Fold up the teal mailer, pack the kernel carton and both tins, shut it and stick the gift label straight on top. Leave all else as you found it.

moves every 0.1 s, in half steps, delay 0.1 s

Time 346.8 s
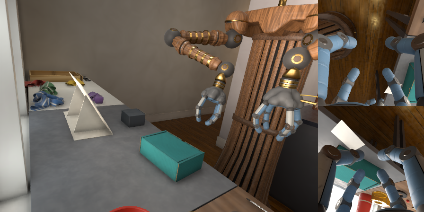C517 R568580471469592474550492413044t500468679i532500679m500532679r468500679e520478558 L624563420500600500492500400083t500551679i551500679m500449679r449499679e703435385

R480536528464524518500
R480536526462522518500
R482536526462524518500e514578528
R482536526464524518500
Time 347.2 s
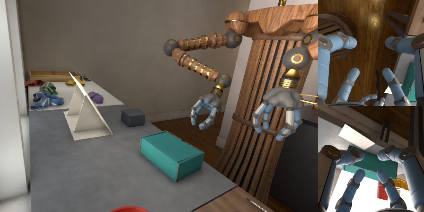C517 R563587476453577458536474411044t500468679i532500679m500532679r468500679e521493566 L624563420500600500492500400083t500551679i551500679m500449679r449499679e703435385

R480538526464524518500
R480538526464524518500
R482538526462524518500
R480538526462524518500
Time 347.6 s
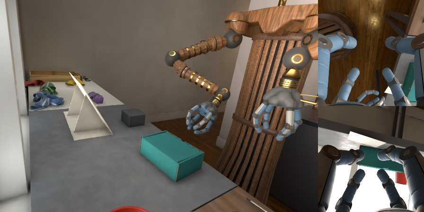C517 R558595481436558450525454415044t500468679i532500679m500532679r468500679e526510572 L624563420500600500492500400083t500551679i551500679m500449679r449499679e703435385

R478542526464524518500e546594536
R476548524466522518500e558606556
R478548520474518514500e558594558
R480546514482512510500e550570550
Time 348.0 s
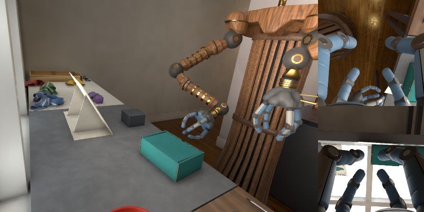C517 R553604485421537450518436425044t500468679i532500679m500532679r468500679e535530580 L624563420500600500492500400083t500551679i551500679m500449679r449499679e703435385

R480546506e538548540
R480544502e522528522
R486528502
hold
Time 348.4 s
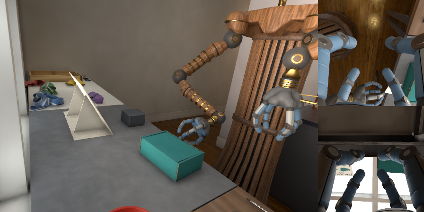C517 R549612486418531452517433428044t500468679i532500679m500532679r468500679e544542588 L624563420500600500492500400083t500551679i551500679m500449679r449499679e703435385

hold
hold
R486498494
R470500484
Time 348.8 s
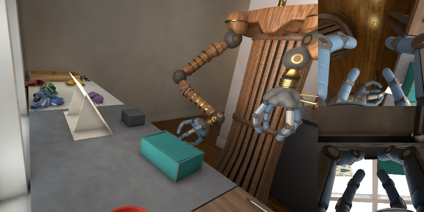C517 R548613486419531451517433428044t500468679i532500679m500532679r468500679e544542588 L624563420500600500492500400083t500551679i551500679m500449679r449499679e703435385

R466500482
R472498486
R478498490
R484498492498500500500
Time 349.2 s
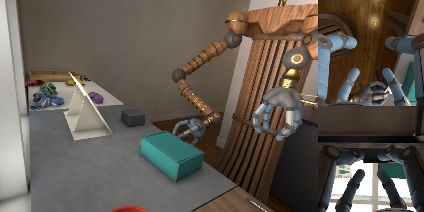C517 R541614482418531451517433428044t500468679i532500679m500532679r468500679e543540587 L624563420500600500492500400083t500551679i551500679m500449679r449499679e703435385

hold
hold
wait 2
Rt500505500i495500500m500495500r504500500
hold
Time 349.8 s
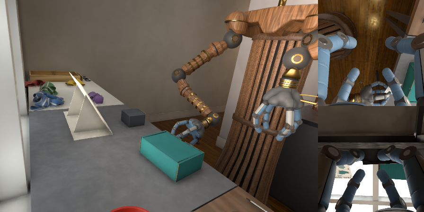C517 R540613481418531451517433428044t500468679i532500679m500532679r468500679e542540587 L624563420500600500492500400083t500551679i551500679m500449679r449499679e703435385

R500498502t500505500i494500500r504500500
Rt500505500i494500500m500495500r505500500
Rt500505500i494500500m500495500r505500500
Rt500505500i494500500m500495500r505500500
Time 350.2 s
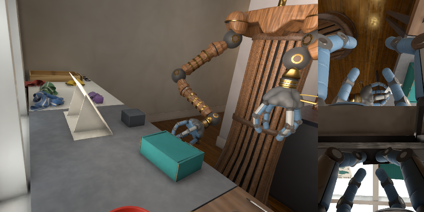C517 R539613481418531451517433428033t500474679i526500679m500527679r472500679e542540587 L624563420500600500492500400083t500551679i551500679m500449679r449499679e703435385

Rt500505500i494500500m500495500r505500500
Rt500505500i494500499m500495500r505500500
Rt500505500i494500499m500495500r505500500
Rt500505500i494500500m500494500r505500500
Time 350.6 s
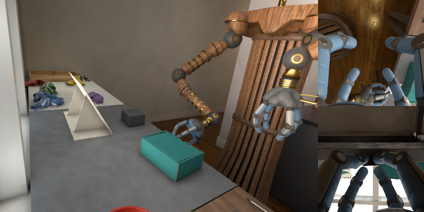C517 R539613481418531451517433428021t500481679i519500679m500521679r478500679e542540587 L624563420500600500492500400083t500551679i551500679m500449679r449499679e703435385

Rt500505500i495500500m500494500r505500500
Rt500505500i495500500m500494500r505500500
Rt500505500i494500500m500494500r506500500
Rt500505500i494500500m500494500r506500500
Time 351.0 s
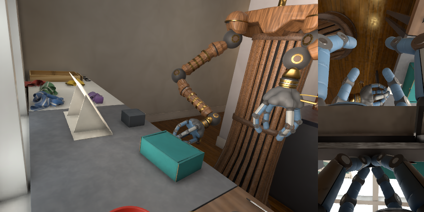C517 R540613481418531451517433428009t500487679i513500679m500515679r484500679e542540587 L624563420500600500492500400083t500551679i551500679m500449679r449499679e703435385

Rt500506499i498500499m500493499r506500499
Rt500504498i494500497m500494497r504500498
Rt500507495i488500493m500489493r510500494
Rt500510493i482500490m500484490r515500491
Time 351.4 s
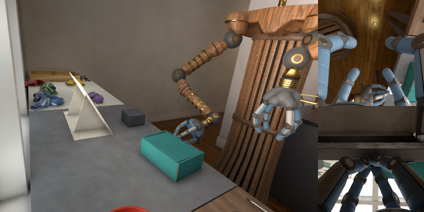C517 R540613481419531451517433428004t500489680i512500680m500512681r487500680e542540587 L624563420500600500492500400083t500551679i551500679m500449679r449499679e703435385

Rt500511493i481500489m500484490r515500491
Ri483500489
Rr514500491
hold
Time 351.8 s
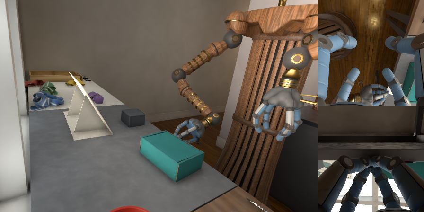C517 R540613481419531451517433428002t500490679i511500680m500511679r489500679e542540587 L624563420500600500492500400083t500551679i551500679m500449679r449499679e703435385

hold
R498494502
R498488502
R498478502
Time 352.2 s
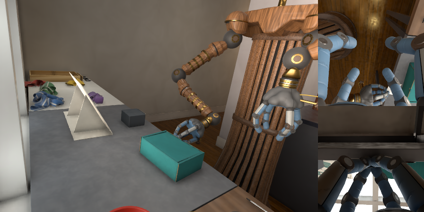C517 R540613481419531451517433428001t500490679i511500679m500511679r489500678e542540587 L624563420500600500492500400083t500551679i551500679m500449679r449499679e703435385

R502472504t500508496i487500493m500490494r509500495e488486498
R504464506
R504456506i487499493
R502456504t500508495
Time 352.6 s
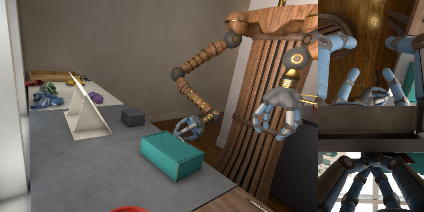C517 R540607481419531451517433428002t500490679i511500679m500511679r488500679e540537588 L624563420500600500492500400083t500551679i551500679m500449679r449499679e703435385

R500462502
R500476502i487500493
hold
hold
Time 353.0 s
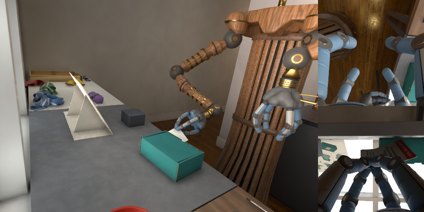C517 R540600481419531451517433428002t500490679i511500680m500511679r488500679e538535589 L624563420500600500492500400083t500551679i551500679m500449679r449499679e703435385

hold
R502464500508500488500e482476506 L478500494504500504500t500497500i497500500m500502500r502501500
R502430500516500476500m501489494e468454516 L456500486510500506500t500491500i492500500m500508500r508501500
R500414498518500470500i485500492m501487493r511500494e466450520 L448502484512498508500t500488500i488500500m500511500r511500500
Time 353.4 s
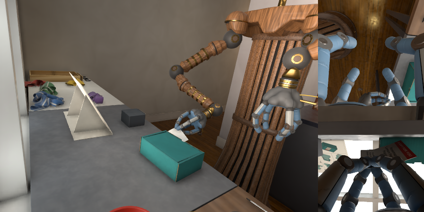C517 R540597481419535452515434427002t500490679i511500680m500511679r488500679e536533590 L623564419499600501492501400082t500551679i551500679m500449679r449500679e703436384

R498416496516502468500t500510495i484500491m501486492r512500493e474458514 L448502484512498508500t500487500i488500500m500511500r511500500
R498424490514510466500t500511494i482499489m501484491r513500492e486478500 L450502482512500508500t500487500i488500500m500512500r512500500
R496434484512518464500e500498482 L450502482512500510500t500487500i488500500m500512500r512500500
R496446478510524464500e506512468 L448502482510498510500t500487500i488500500m500512500r512500500
